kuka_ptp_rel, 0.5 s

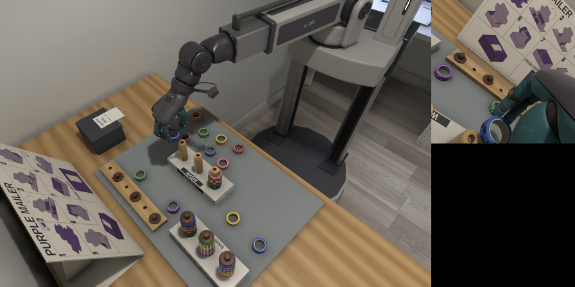R joints 16 91 95 4 -55 -7, 714 -161 151, -1 -1 -100, 98 -17 -1, 31, tips 15 21 122, 24 67 123, 6 68 123, -8 28 65, -17 31 57. Torso joints 701. Base. Camera 1087 303 805, -49 -41 -77, -62 78 -1

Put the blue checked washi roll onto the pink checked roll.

PTP_REL {A1 -11.92, A2 1.69, A3 -16.9, A4 -7.29, A5 -1.38, A6 12.06}
GRIP(15.7)
SET_thumb({thumb_x 0.0, thumb_y -1.8, thumb_z 1.0})
SET_middle({middle_x 0.1, middle_y 0.1, middle_z 0.3})
SET_ring({ring_x 0.1, ring_y 0.9, ring_z -0.6})
